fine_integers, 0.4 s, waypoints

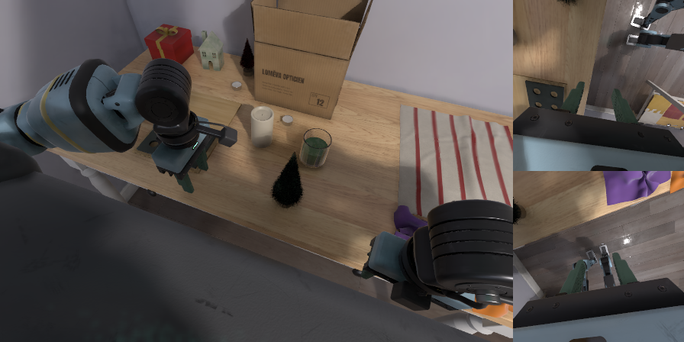R 295 -140 948, 9 -1 -100, -12 -99 0, 50. L 367 248 952, 0 -1 -100, -100 3 0, 50. Base. Head 21 54. Camera 135 25 1385, 54 21 -81, 35 -94 0
29535,-14020,94829,31243,-1865,1380,5029,36664,24836,95217,21918,-22504,113,5011,0,0,0,3604,9512

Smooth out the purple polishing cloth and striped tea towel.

29564,-13926,94867,31236,-1863,1380,5029,36662,24906,95200,21914,-22500,121,5011,2,-6465,7,3605,9524
